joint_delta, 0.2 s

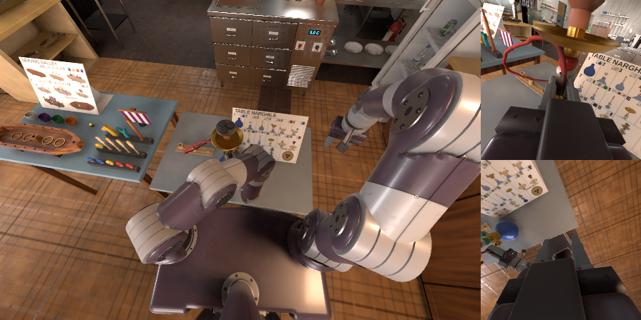R joints 22 -4 32 106 0 39 0, 381 -317 478, 13 -5 -99, -37 -93 0, 40. L joints -48 77 27 86 74 -88 9, 456 70 250, 89 44 -8, 44 -90 -1, 21. Torso joints 854. Base. Camera 8 1 1012, 49 2 -87, 4 -100 0

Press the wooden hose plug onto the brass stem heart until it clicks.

R500499500501500500499500 L505566486433499436482480 B500500500
